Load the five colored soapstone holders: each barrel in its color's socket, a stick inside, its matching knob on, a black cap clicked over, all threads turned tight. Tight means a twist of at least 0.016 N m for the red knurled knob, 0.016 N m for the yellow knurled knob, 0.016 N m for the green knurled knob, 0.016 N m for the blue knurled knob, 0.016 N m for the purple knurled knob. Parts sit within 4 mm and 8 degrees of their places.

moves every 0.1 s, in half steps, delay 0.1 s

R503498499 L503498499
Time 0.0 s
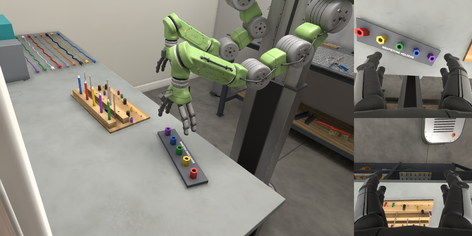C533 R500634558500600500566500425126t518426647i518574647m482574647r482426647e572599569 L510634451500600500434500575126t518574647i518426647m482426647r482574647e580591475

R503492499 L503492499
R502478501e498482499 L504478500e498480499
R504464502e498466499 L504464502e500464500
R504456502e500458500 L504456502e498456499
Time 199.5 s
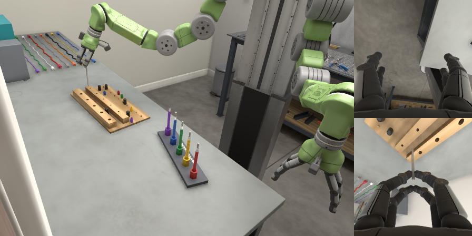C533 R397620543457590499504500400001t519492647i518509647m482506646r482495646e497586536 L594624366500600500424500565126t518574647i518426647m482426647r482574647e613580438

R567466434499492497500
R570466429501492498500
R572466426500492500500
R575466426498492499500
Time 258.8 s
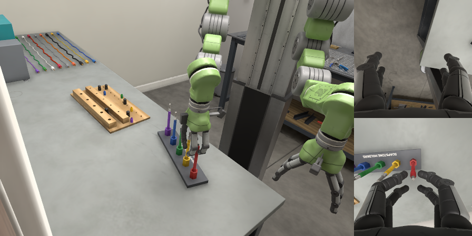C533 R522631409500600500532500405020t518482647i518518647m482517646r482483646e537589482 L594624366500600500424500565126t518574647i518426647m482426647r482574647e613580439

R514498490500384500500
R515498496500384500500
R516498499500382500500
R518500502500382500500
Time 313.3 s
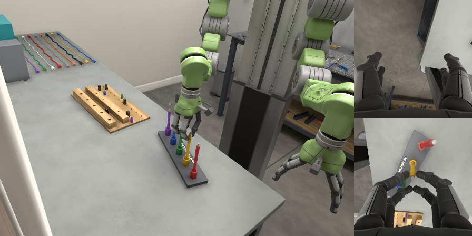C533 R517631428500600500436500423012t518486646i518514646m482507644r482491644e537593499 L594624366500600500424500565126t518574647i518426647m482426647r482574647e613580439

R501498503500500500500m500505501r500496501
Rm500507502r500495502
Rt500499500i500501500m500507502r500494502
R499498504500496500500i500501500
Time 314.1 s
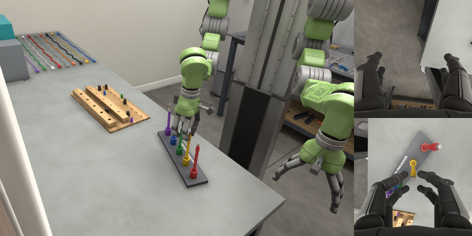C533 R517631428500600500455500411018t518483646i518517646m482517646r482483646e537592498 L594624366500600500424500565126t518574647i518426647m482426647r482574647e613580439

R497498486500392500500
R500498486500386500500
R505498486500384500500
R509498487500384500500
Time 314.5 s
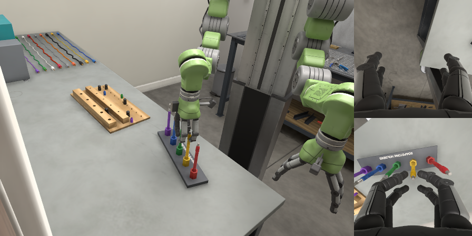C533 R516631424500600500525500403018t518483646i518517646m482517646r482483647e536589496 L594624366500600500424500565126t518574647i518426647m482426647r482574647e613580439

R512498489500384500500e503478495
R515498493498384499500e504478498
R518500498498382499500
R519500501500382500500
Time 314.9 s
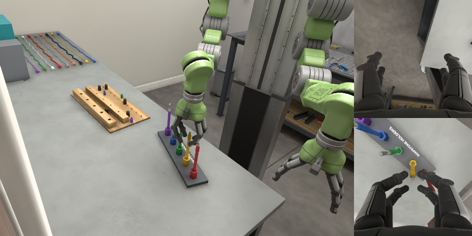C533 R519631421500600500591500458018t518483646i518517646m482517646r482483647e537584494 L594624366500600500424500565126t518574647i518426647m482426647r482574647e614580439

R518500505500384500500
R514498507500384500500
R515498510500384500500
R514498515500384500500
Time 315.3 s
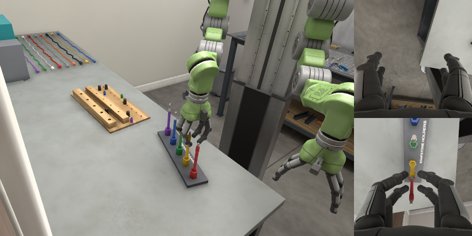C533 R523631422500600500585500553018t518483646i518517646m482517646r482483647e539582496 L594624366500600500424500565126t518574647i518426647m482426647r482574647e613580439

R511498520500384500500
R506500519500382500500
R504500519500384500500
R500498522500384500500
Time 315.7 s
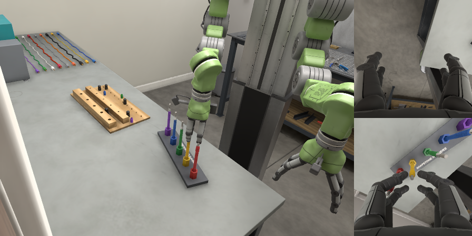C533 R525631425500600500512500599018t518483646i518517646m482517646r482483647e540579499 L594624366500600500424500565126t518574647i518426647m482426647r482574647e613580439

R495498521501384498500
R490500518501384498500
R489500517500390500500e499478512
R489498512500402500500t500502500i500498500m500498500r500503500
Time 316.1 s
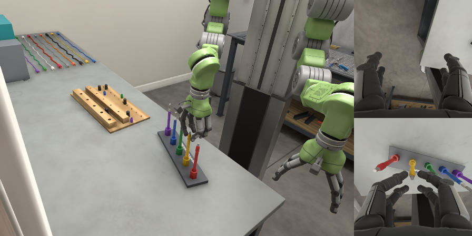C533 R524631428500600500432500573018t518483646i518517646m482517646r482483647e540576503 L594624366500600500424500565126t518574647i518426647m482426647r482574647e613580439

R490498508500424500500t500504500i500496500m500496500r500505500
R494498505500450500500t500504500i500496500r500505500
R497498505500474500500t500504500i500495500m500496500r500504500
Rt500501500i500498500m500499500r500502499
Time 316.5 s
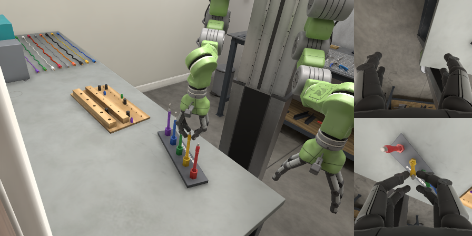C533 R522630430500600500405500531012t518486646i518514646m482514646r482487647e540573505 L594624366500600500424500565126t518574647i518426647m482426647r482574647e613580439

Rt500506498i500491497m500492497r500509496
Rt500511495i500484493m500485494r500516493
R501500503500504500500t500508497i500489495m500490496r500510496
R503500502500520500500t500508497i500489496m500494498r500507498
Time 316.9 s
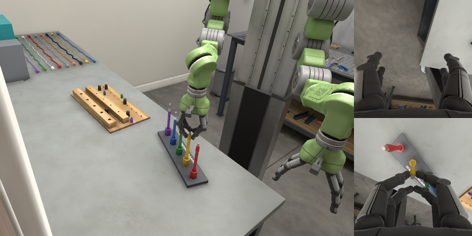C533 R522631430500600500405500530008t518488646i518512646m482507644r482495644e540572505 L594624366500600500424500565126t518574647i518426647m482426647r482574647e613580439

R506498499498540499500t500508497i500488496m500494498
R509498497498566499500
R511500495500590500500t500509497i500487495m500492497r500507497
R511498491500604500500t500511495i500485493m500490495r500509495
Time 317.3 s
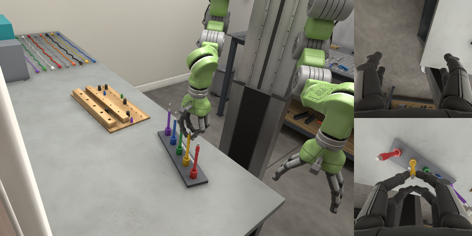C533 R523631429500600500423500564008t518488646i518512647m482507644r482495644e540574504 L594624366500600500424500565126t518574647i518426647m482426647r482574647e613580439

R509498487500610500500t500512495i500483492m500488494r500511494
R505500486500612500500t500513494i500481491m500486493r500513493
R502500487499612502500t500514494i500480490r500514493
R499498487499612502500m500486493
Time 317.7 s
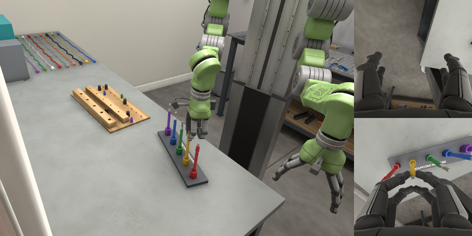C533 R525631426500600500484500599007t518489646i518511646m482507644r482496644e540578501 L594624366500600500424500565126t518574647i518426647m482426647r482574647e613580439

R495498487500612500500
R492498487500612500500
R488498489500612500500
R486498493500612500500
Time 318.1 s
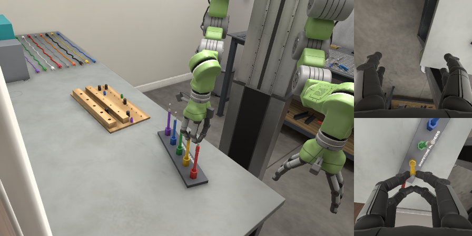C533 R524631422500600500572500570006t518489646i518511646m482507644r482496644e539581497 L594624366500600500424500565126t518574647i518426647m482426647r482574647e613580439

R485498497498612499500e492506490
R483498500499612502500
R482498505500612500500
R484498506500610500500
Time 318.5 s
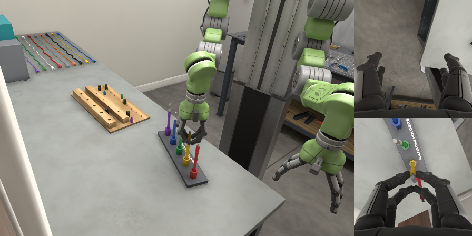C533 R520631421500600500600500492006t518489646i518511646m482507644r482496644e538583495 L594624366500600500424500565126t518574647i518426647m482426647r482574647e614580439

R484500509500612500500
R487500513500612500500
R489498517500612500500
R492498519500612500500
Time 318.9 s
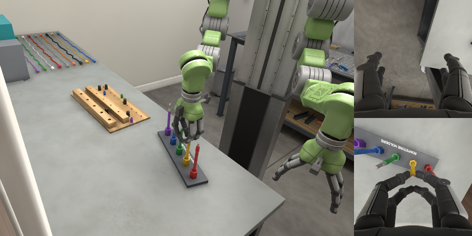C533 R517631423500600500560500420006t518489646i518511646m482507644r482496644e537586495 L594624366500600500424500565126t518574647i518426647m482426647r482574647e614580439

R496498519500612500500
R500498522500612500500
R505498521500610500500
R508500517500604500500t501514493i500480490m500485492r500515492
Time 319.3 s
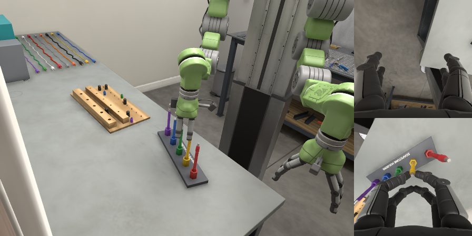C533 R516631427500600500479500402004t517490646i518510646m482507644r482496644e537590497 L594624366500600500424500565126t518574647i518426647m482426647r482574647e613580439

R511498515500594500500t501510496i500485494m500488495r500511495
R513498509500572500500t500502499i500496499m500496498r500504498
R514498505500548500500t500496501i500504501m500501500r500499500
R509498501500524500500t500496501i500505501m500501500r500499500
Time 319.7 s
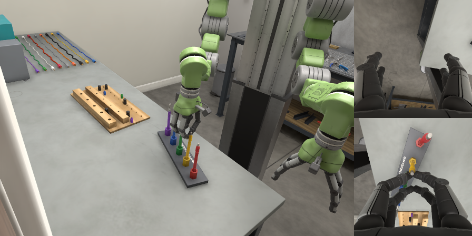C533 R517631429500600500426500433000t517492645i518508645m482507644r482495644e537594499 L594623366500600500424500565126t518574647i518426647m482426647r482574647e613580439

R506498499t500496501m500502500r500498500
Rt500496500i500503500m500502500r500498500
Rt501494500i500505500m500505500r500493500
Rt501494500i500506500m500506501r500492501
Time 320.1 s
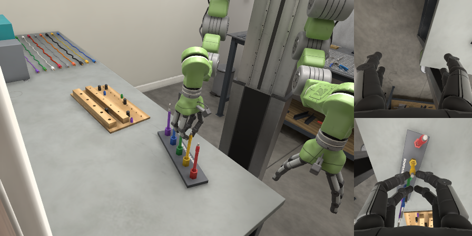C533 R518631429500600500421500438010t517487646i518513646m482510645r482493644e537594499 L594624366500600500424500565126t518574647i518426647m482426647r482574647e614580439

Ri500505501m500506502r500492502
Rt501499501i500502501m500505502r500494502
hold
hold
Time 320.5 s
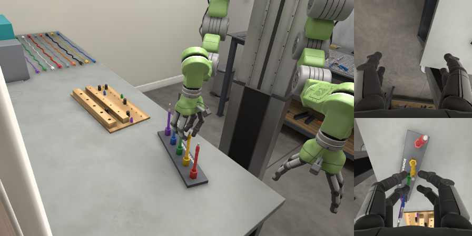C533 R518631429500600500422500438020t518482647i518518647m482516646r482484646e537594499 L594624366500600500424500565126t518574647i518426647m482426647r482574647e614580439

R501486503t500499500i500501500m500502500r500497501
R501468503m500502500e498474499
R498448506r500498500e498454499
R492434512498498499500e498442503
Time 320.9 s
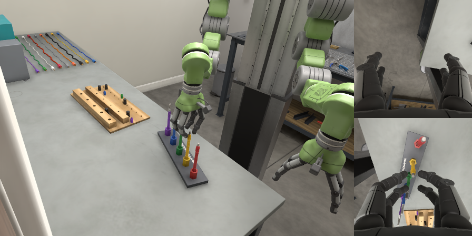C533 R518626429500600500422500438021t519481647i518519647m482518647r482482647e537591499 L594624366500600500424500565126t518574647i518426647m482426647r482574647e613580439

R478438529497494498500e494448520
R462454549496488495500e493458539
R445478566495484494500e493472553
R434496579493482493500e497480561
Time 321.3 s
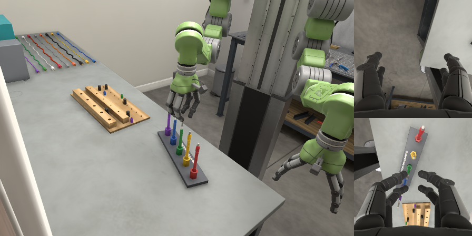C533 R513615435502600498425500434022t519481647i518519647m482519647r482481646e537581504 L594624366500600500424500565126t518574647i518426647m482426647r482574647e613580439

R431510583493482493500e499488558
R431520583493480493500e499496548
R431524583494480491500
R432524585494480491500
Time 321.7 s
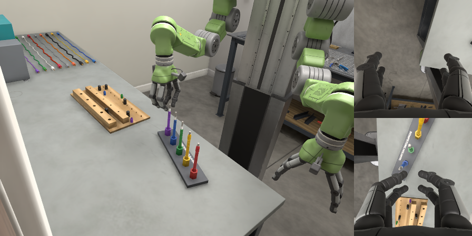C533 R497618454510599492436500423022t519481647i518519647m482519647r482481646e536578516 L594623366500600500424500565126t518574647i518426647m482426647r482574647e613580438

R432524582495480494500
R432526585496480492500
R432524585497482493500
R433522583498482496500
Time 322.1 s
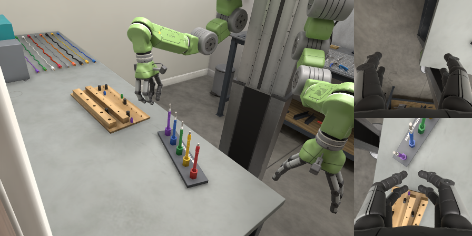C533 R484622470517598489447500415022t519481647i518519647m482519647r482481646e534577521 L594624366500600500424500565126t518574647i518426647m482426647r482574647e613580438

R435522584500480500500
R437522585502480501500
R438522586502480504500
R441520586504480508500
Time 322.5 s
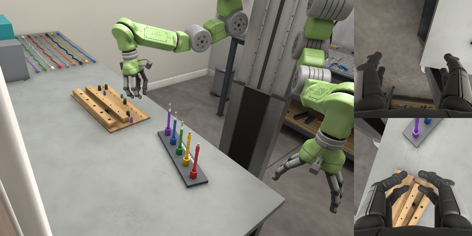C533 R468628491521597491462499408022t519481647i518519647m482519647r482481646e528575523 L594624366500600500424500565126t518574647i518426647m482426647r482574647e613580438

R443520587507480512500
R446520586506480516500
R449518589507480522500e499506516
R452516588508480527500
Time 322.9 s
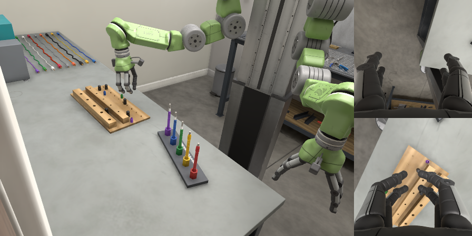C533 R455633510513599496476499403022t519481647i518519647m482519647r482481646e523576526 L594624366500600500424500565126t518574647i518426647m482426647r482574647e613580439

R460514584507482532500
R465514580506484533500
R468518575506484533500
R470522572505484535500
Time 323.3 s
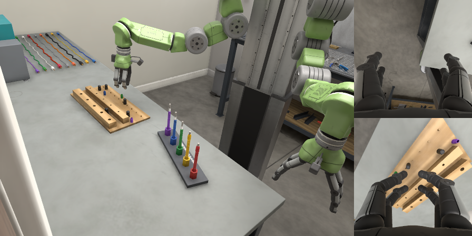C533 R445637528491600500490499401022t519481647i518519647m482519647r482481646e527580530 L594623366500600500424500565126t518574647i518426647m482426647r482574647e613580438

R472532566503486531500
R475542558501488527500
R481550542503492521500
R489552526501494516500
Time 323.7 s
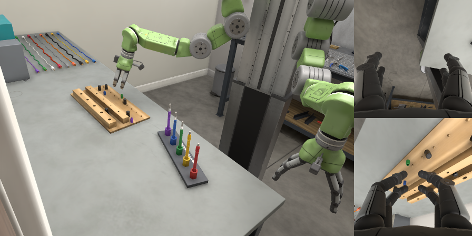C533 R439645542471596499500499400022t519481647i518519647m482519647r482481646e533586532 L594623366500600500424500565126t518574647i518426647m482426647r482574647e613580438

R495540514
R499526504
R500512500
hold
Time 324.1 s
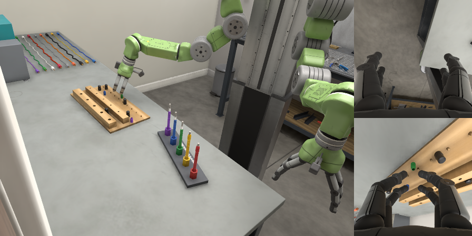C533 R438652545467594499502500400022t519481647i518519647m482519647r482481646e535589532 L594623366500600500424500565126t518574647i518426647m482426647r482574647e613580438

hold
hold
R502500501
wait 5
R503498499
hold
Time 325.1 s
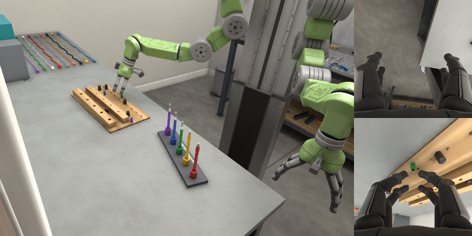C533 R438653544466594499502500400022t519481647i518519647m482519647r482481646e535589532 L594623366500600500424500565126t518574647i518426647m482426647r482574647e613580438

hold
hold
R502506501
R502514501
R502522501
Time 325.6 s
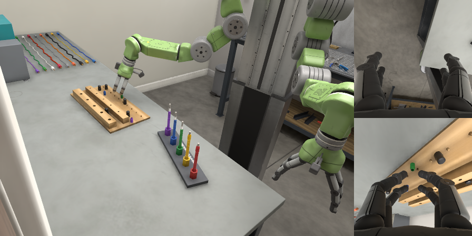C533 R438653544466594499502500400022t519481647i518519647m482519647r482481646e535589532 L594623366500600500424500565126t518574647i518426647m482426647r482574647e613580438

R500524500t500503500i500497500m500497500r500502500
R500520500t500506500i500495500m500495500r500505500
R502514501i500495500m500495500
R502506501t500506500i500495500m500495500r500505500
